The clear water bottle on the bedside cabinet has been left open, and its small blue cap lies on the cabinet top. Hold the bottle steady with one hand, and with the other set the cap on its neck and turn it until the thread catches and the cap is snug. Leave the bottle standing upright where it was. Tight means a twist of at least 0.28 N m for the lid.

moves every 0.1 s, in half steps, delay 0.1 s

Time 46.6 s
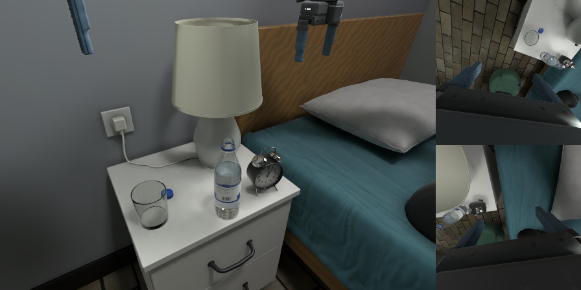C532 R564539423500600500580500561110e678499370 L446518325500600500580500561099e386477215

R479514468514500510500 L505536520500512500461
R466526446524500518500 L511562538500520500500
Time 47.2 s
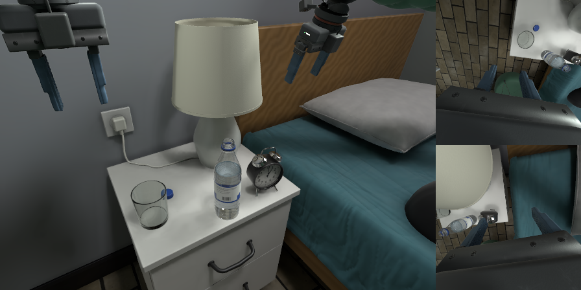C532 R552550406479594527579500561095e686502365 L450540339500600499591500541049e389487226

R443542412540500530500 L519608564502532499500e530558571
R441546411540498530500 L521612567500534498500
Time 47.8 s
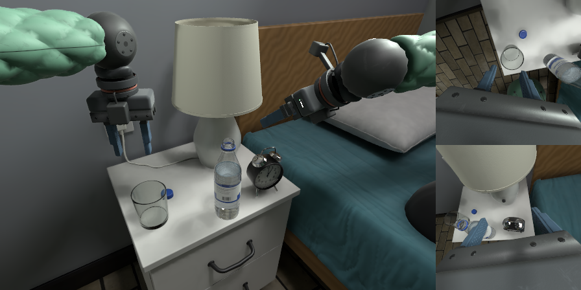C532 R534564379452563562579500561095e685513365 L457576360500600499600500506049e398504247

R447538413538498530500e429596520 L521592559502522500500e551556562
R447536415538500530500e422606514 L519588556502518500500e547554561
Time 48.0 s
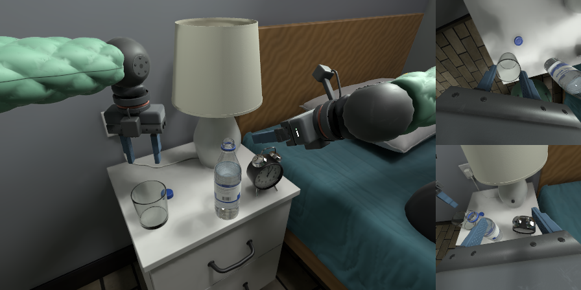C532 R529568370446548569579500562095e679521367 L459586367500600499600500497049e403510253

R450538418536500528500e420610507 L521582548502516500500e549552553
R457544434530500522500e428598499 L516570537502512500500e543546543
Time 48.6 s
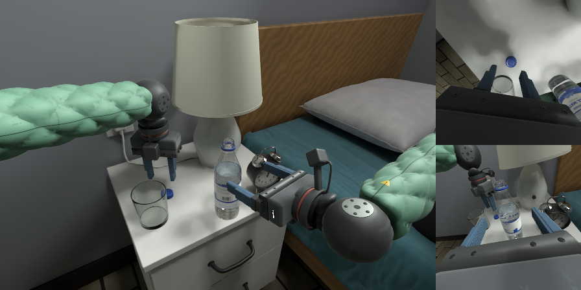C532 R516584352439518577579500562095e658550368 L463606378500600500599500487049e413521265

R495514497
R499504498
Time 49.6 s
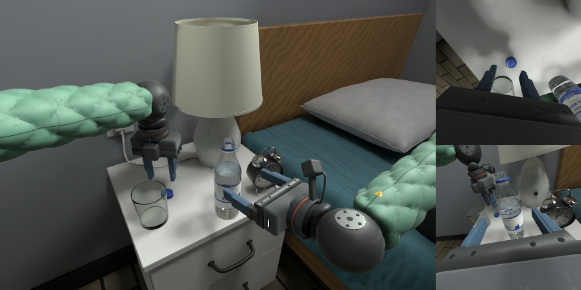C532 R515587351439517577579500562095e656553368 L463606378500600500599500487049e414522265

hold
hold
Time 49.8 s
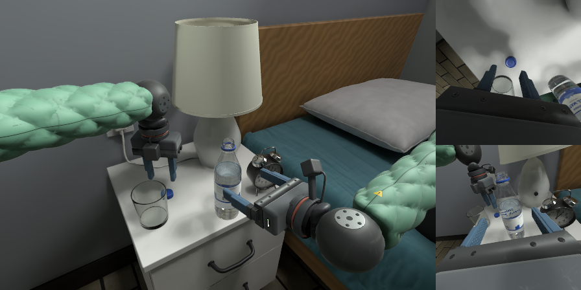C532 R514586351439517577579500562095e656553368 L463606378500600500599500487049e413522265

R497504503499498498497 L500504498
R491510512497498495496 L502514499500502500500
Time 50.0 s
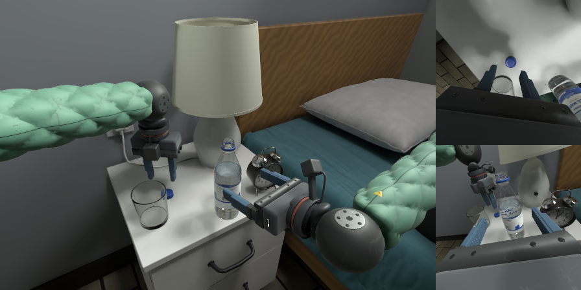C532 R514587351439518577579500562095e656553368 L463606378500600500599500487049e413522265

R481522526493500494497e487492509 L506530499
R474532537490500491500e481490512 L506540499
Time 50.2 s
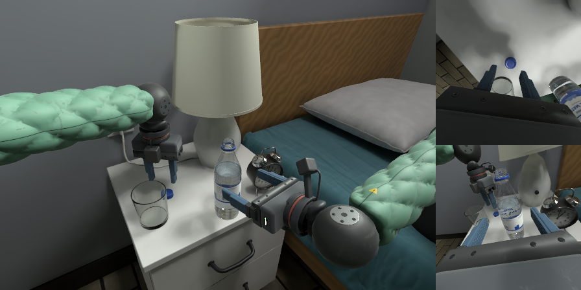C532 R513589354439520577578500562089e656553368 L464608378500600500599500486049e414523265

R470530538492500492497e481494510 L505540497
R470522538495500495500e480498507 L505534497
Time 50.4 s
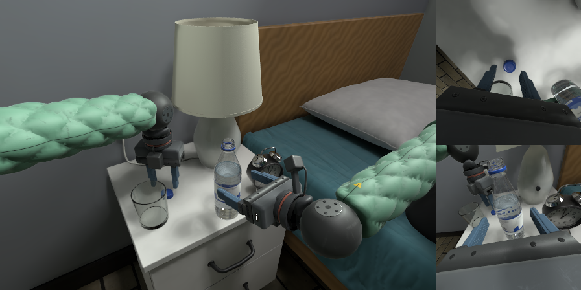C532 R510593358440525576578500562086e654552369 L464614378500600500599500486049e415525266

R471516534497500497497e480500507 L502528499
R474510531e482500508 L500522498
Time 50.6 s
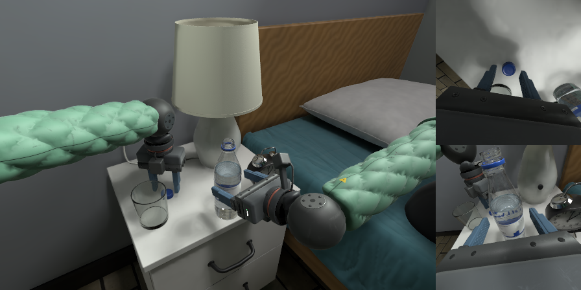C532 R507595362440527576578499562083e652551370 L465617378500600500599500486049e416527266

R482504522500500500497 L500512498
R489500512 L500504498
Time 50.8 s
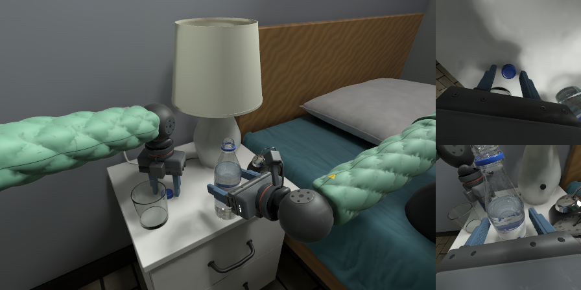C532 R504596366440528575578500562080e650551371 L465620378500600500599500486049e417529266

R495498503 L500500498
R498498500
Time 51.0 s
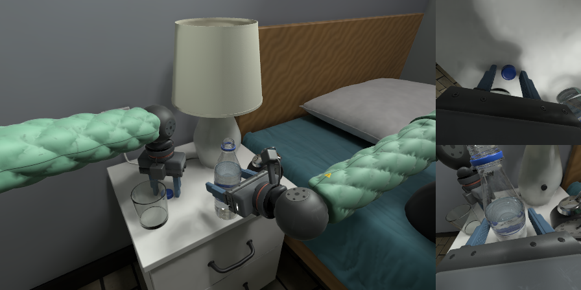C532 R503597367440527575578500562080e649552371 L465621378500600500599500486049e417529266

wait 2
L500496498500500500460
L500496498500500500460
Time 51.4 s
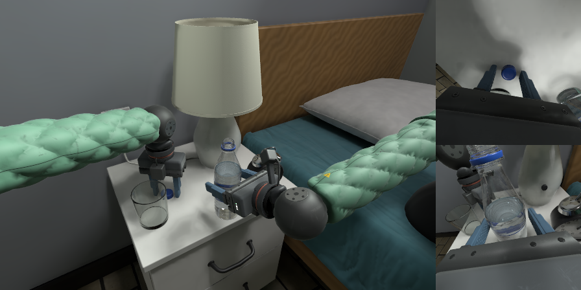C532 R503597367440527575578500562080e649552371 L465621378500600500599500486049e417530266

L500496498500500500460
L500496498500500500468
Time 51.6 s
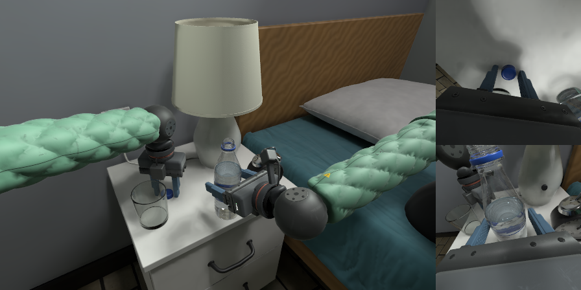C532 R503597367440527575578500562080e649552371 L465621378500600500599500486032e417530266

hold
hold
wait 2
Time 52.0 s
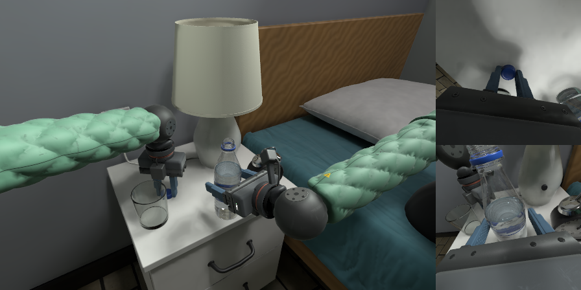C532 R503597367440527575578500562080e649552371 L465621378500600500599500486030e417529266

R500496498500498500497 L500492498
L501482496
L507458496502498500500
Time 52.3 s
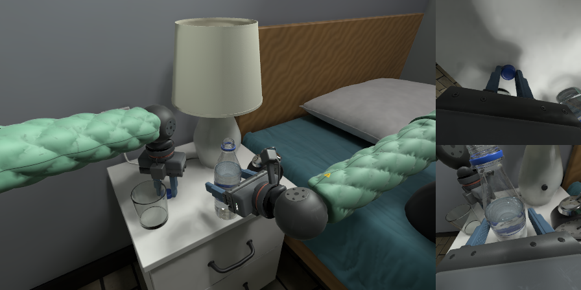C532 R503597367440528575578500563080e649551371 L465620378500600500599500486030e417529266

R499498498500502500497 L516436492502492500500e495474503
L528416486500476498500e495466505
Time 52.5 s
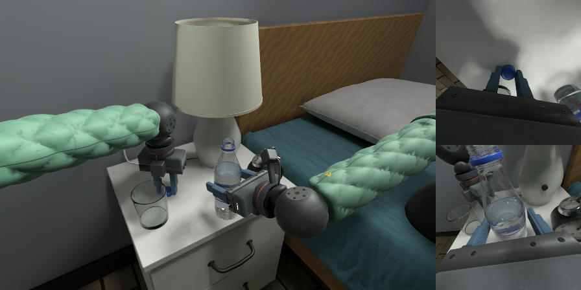C532 R503597367440528575578500563077e649551371 L466616378500600500599500487030e416528266

R500496498500500500497 L535402482500458498500e493466502
R500496498 L539396477500442500500e493464502
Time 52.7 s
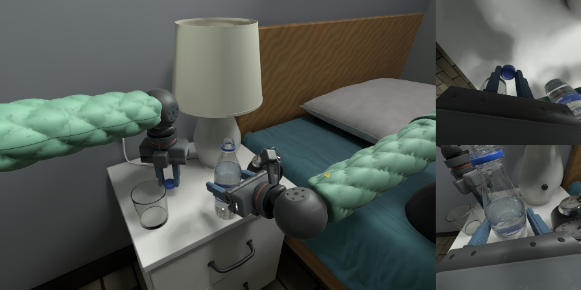C532 R503597367440528575578500562074e649552371 L469608376500600501600500495030e414523265

R500498498500500500497 L542392473498428500500e495464503
L544388474499418498500e497466503
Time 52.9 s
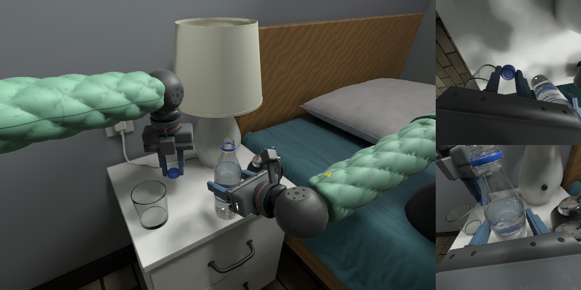C532 R503597367440528575578500562071e649551371 L473597374500600501599500516030e413518265

R500496498502500500497 L544392474500416498500e499462506
L548408473500414500500
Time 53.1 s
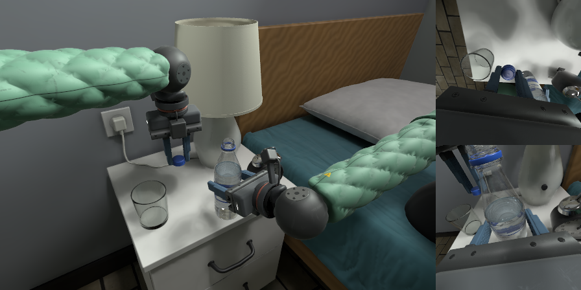C532 R503597367440528575578500562068e649551371 L478585372500600501590500544030e412513264

R499496498500500500497 L553424476498412500500
R498496500 L561444478499410498500e519490523
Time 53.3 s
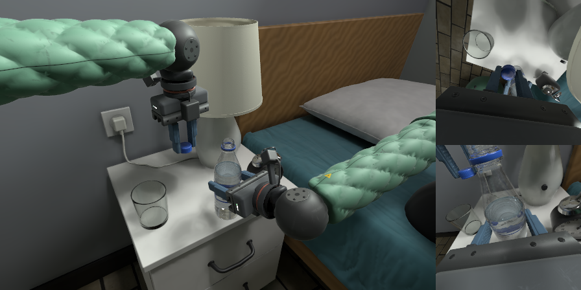C532 R503597367440527575578500562065e649552371 L483575369500600501571499571030e411509265

R500498500500500498497 L569458480500408498500e522496526
R500498498 L571468480500410498500e526502529
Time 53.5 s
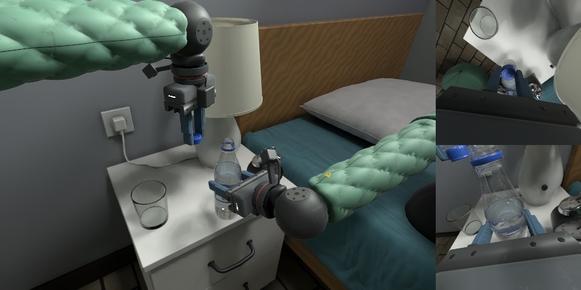C532 R503597367440527575578500562062e649551371 L489569367500600500543500590030e412507266

L566476481500414500500e524506527
R500498498500500500497 L553486484500432500500e523508524
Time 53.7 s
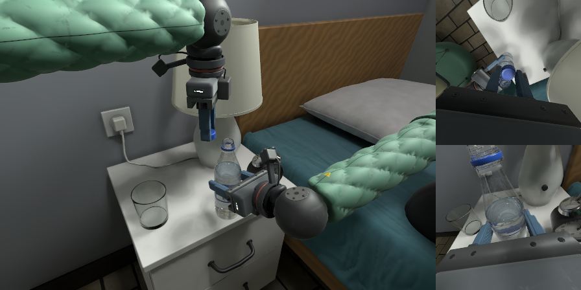C532 R503597367440528575578500563060e649551371 L497565365500600501511499599030e414506269

L535498490500454500500e517512516
L518502494500474498500e512512511
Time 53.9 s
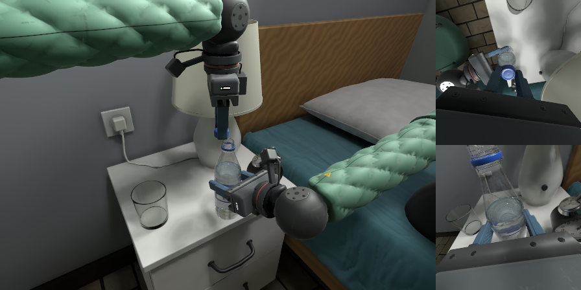C532 R503597367440527575578500563059e649551371 L503564363500600501484499599030e417506271

L505502495
L501502496
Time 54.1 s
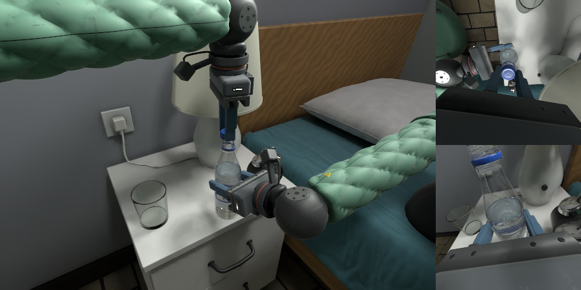C532 R503597367440528575578500563059e649551371 L505564363500600501474499596030e417507272

L499500498500500500500
hold
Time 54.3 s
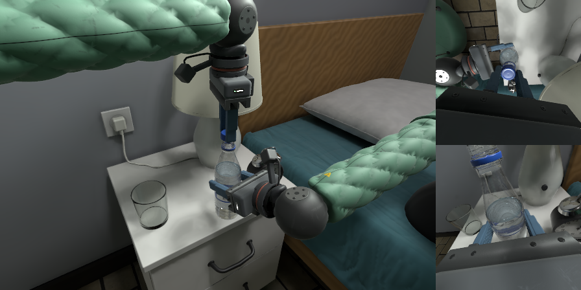C532 R503597367440528575578500563059e649551371 L506565362500600501473499596030e417507272

L500496498
hold
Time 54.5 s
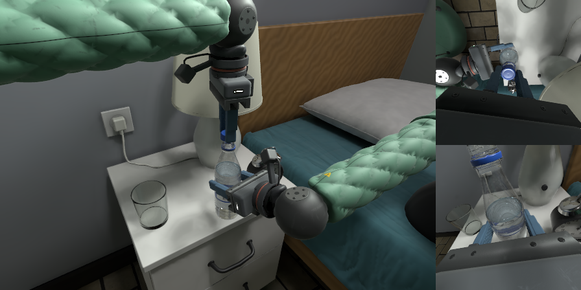C532 R503597367440528575578500563059e649551371 L505565363500600501473499596030e417507272

L502500500
L501502502
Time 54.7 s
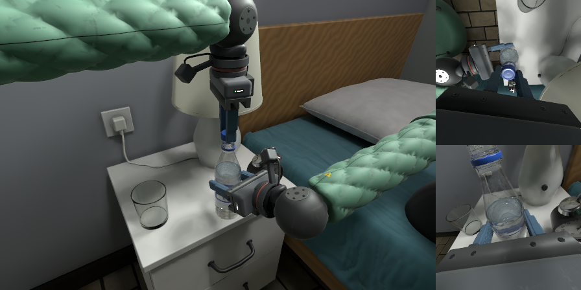C532 R503597367440528575578500563059e649551371 L506565363500600501473499596030e417507272

L502504500498500500500
L500506498
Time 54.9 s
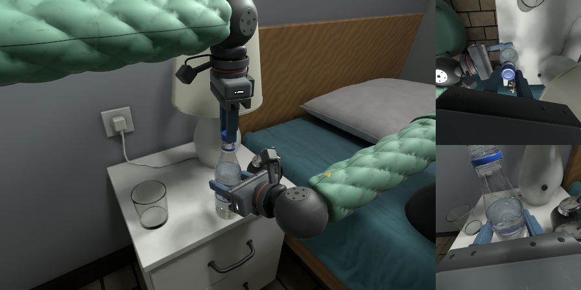C532 R503597367440528575578500563059e649551371 L506566363500600500473500596030e418508272

L500508498
L499508498
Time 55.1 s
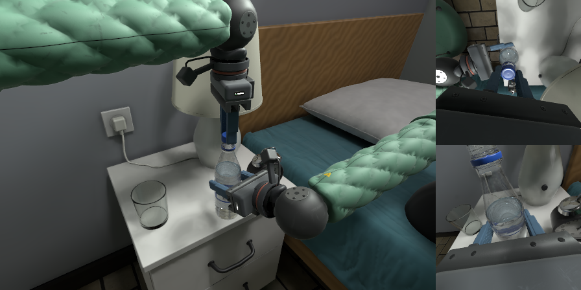C532 R503597367440528575578500563059e649551371 L506567363500600500473500596030e418508272

L499508498
L500508498
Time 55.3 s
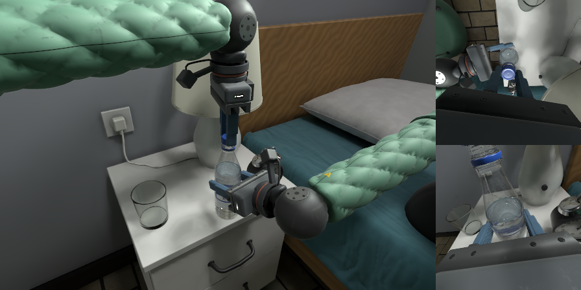C532 R503597367440528575578500562059e649551371 L506568363500600500473500596030e418509272

L500508498
L500506498
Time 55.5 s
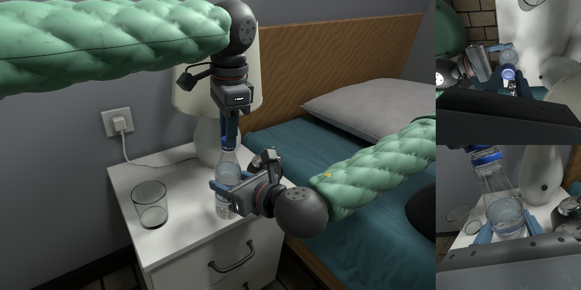C532 R503597367440528575578500563059e649551371 L506569363500600500473500596030e418510272

L500496498
hold
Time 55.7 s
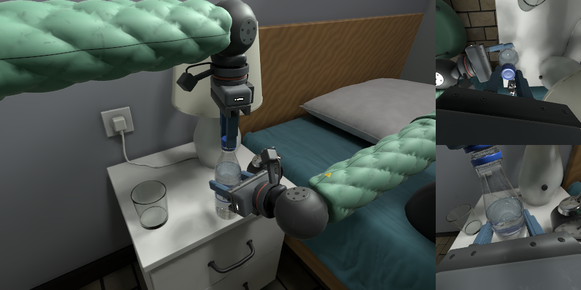C532 R503597367440527575578500563059e649551371 L506569363500600500473500596030e418510272

hold
hold
